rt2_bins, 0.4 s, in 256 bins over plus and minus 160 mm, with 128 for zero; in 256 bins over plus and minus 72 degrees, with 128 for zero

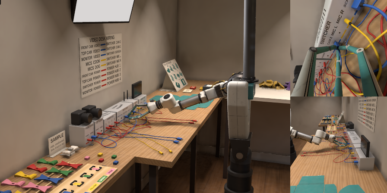R 781 -449 38, 88 20 -43, -45 5 -89, 7, tips 0 -15 201, 6 3 199, -7 3 200. Base. Camera -145 1704 717, 35 -91 -22, -93 -36 0

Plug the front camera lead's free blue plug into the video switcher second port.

0 129 129 129 129 119 121 255 128 128 128 130 132 130 127 133 129 128 128 128
